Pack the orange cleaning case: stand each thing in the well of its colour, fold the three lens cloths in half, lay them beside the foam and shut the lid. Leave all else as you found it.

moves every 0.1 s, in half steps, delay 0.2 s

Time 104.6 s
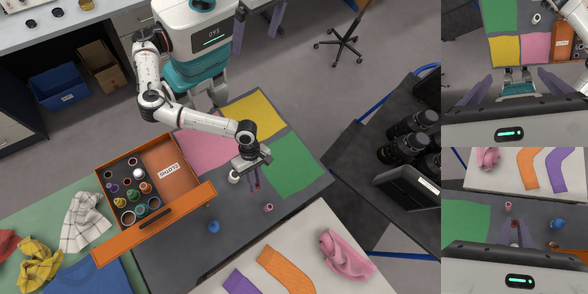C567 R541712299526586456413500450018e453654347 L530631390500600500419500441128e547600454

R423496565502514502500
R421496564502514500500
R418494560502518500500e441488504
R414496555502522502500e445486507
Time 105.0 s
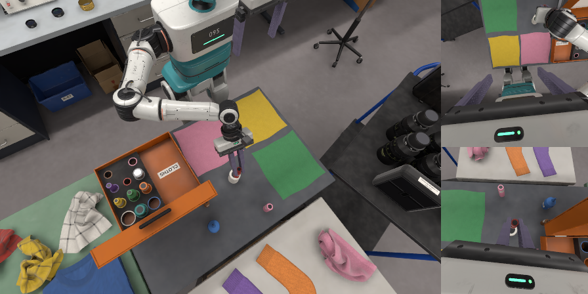C567 R525710313521586454409500459018e437651346 L530631390500600500419500441128e547600454

R409496547502526502500e446488509
R404496538502530502500
R404496528502534502500
R407496520502536500500
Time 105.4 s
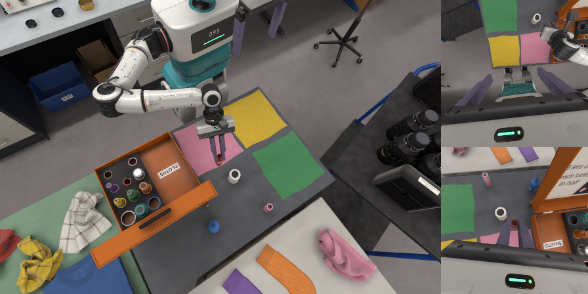C567 R505709324513586451403500475018e424649347 L530631390500600500419500441128e547600454

R410496510502536500500
R413498505502536502500
R415498503502538502500
R415498501500538502500
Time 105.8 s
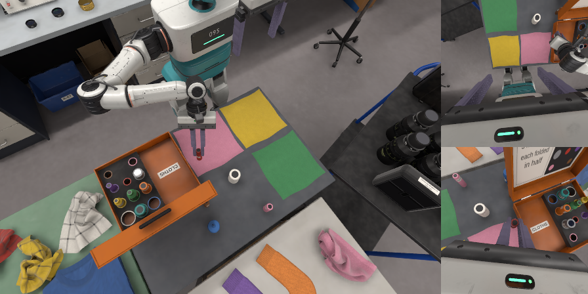C567 R485708328500586450400501501018e412650350 L530631390500600500419500441128e547600454

R411496499500536500500
R408498494502536500500
R403498487502534502500e444514529
R402498481500532502500e439518534
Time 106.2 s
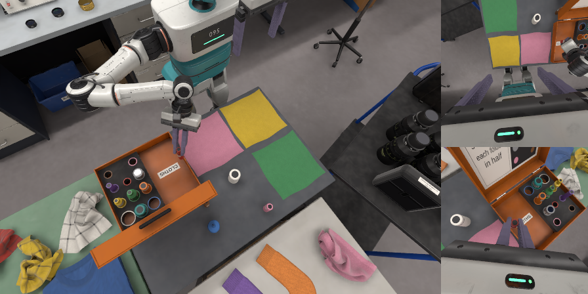C567 R463707328485587453405501531018e399653355 L530631390500600500419500441128e547600454

R403500473500528502500e441526537
R404502465500524502500e444528539
R407502458498522502500
R411502456498518500500
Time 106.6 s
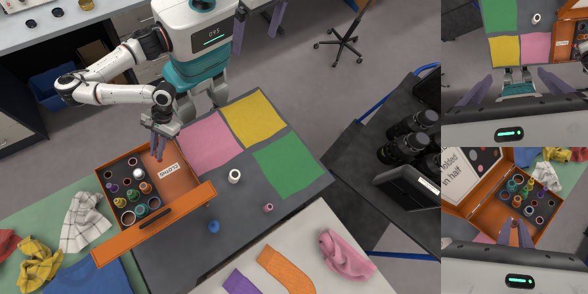C567 R442707322475587458414500551018e385658363 L530631390500600500419500441128e547600454

R411502454500516500500
R411506452500514502500
R417516455500514502500
R429528460498514502500
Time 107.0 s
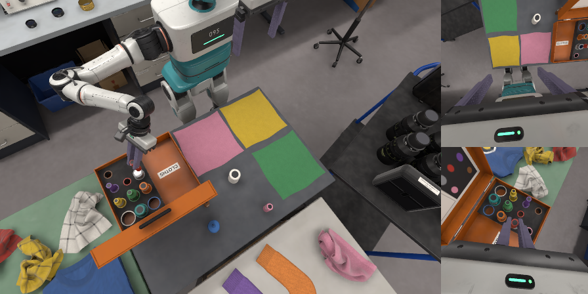C567 R422708312470587461421500562018e377665372 L530631390500600500419500441128e547600454

R455548474
R481562489498502500500
R496558497
R502544500
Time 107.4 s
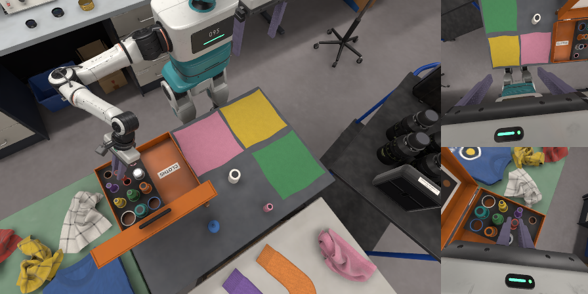C567 R411716307466587463425500567018e374667375 L530631390500600500419500441128e547600454

R502524500
hold
hold
hold
